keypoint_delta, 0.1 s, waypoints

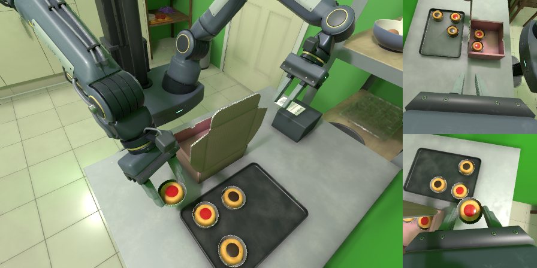R -40 420 230, 39 88 -27, -58 0 -82, 60. L 255 356 484, -43 84 -32, -59 0 80, 24. Base. Camera 524, 5 72 69, 100 -7 0

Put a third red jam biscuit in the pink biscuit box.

R483500574494501476480501500 L500500500501501500502501501 B500499500
